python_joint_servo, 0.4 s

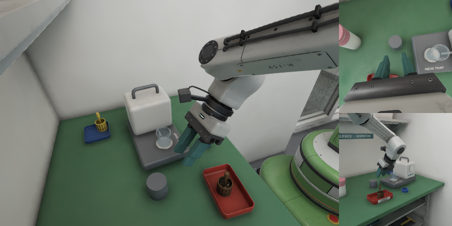R joints -55 80 123 117 -24 -64 85, 774 26 109, 59 7 -80, 11 -99 -1, 34. Torso joints 513. Base. Camera 885 316 466, -21 -77 -60, -95 30 -5
arm.servo_j([-0.954, 1.403, 2.149, 2.044, -0.419, -1.113, 1.491])
arm.gripper.move(0.034)
torso.move(0.513)
base.move(0.000, 0.000, 0.000)

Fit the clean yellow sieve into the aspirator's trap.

arm.servo_j([-0.729, 1.464, 2.069, 1.743, -0.751, -0.919, 1.747])
arm.gripper.move(0.038)
base.move(0.000, 0.000, -0.001)
